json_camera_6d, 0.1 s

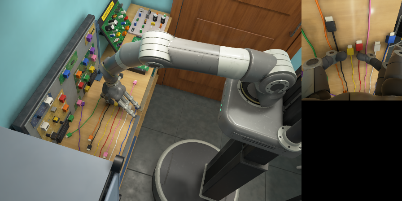R -185 22 1332, -1 60 80, 92 33 -24, 24, tips 0 -25 158, 30 119 162, 0 23 160, -30 122 160. Base. Camera 1946, 11 -55 -83
{"arm": {"position": [-0.185, 0.022, 1.332], "rotation": [0.402, -0.734, 0.548, 0.916, 0.326, -0.235], "gripper": 0.024, "thumb": [0.000, -0.025, 0.158], "index": [0.030, 0.119, 0.162], "middle": [0.000, 0.023, 0.160], "ring": [-0.030, 0.122, 0.160]}, "base": [0.000, 0.000, 0.000]}

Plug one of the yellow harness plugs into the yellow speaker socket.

{"arm": {"position": [-0.185, 0.024, 1.336], "rotation": [0.402, -0.734, 0.548, 0.915, 0.327, -0.235], "gripper": 0.025, "thumb": [0.000, -0.025, 0.158], "index": [0.030, 0.124, 0.157], "middle": [0.000, 0.023, 0.160], "ring": [-0.030, 0.124, 0.157]}, "base": [0.000, 0.000, 0.000]}
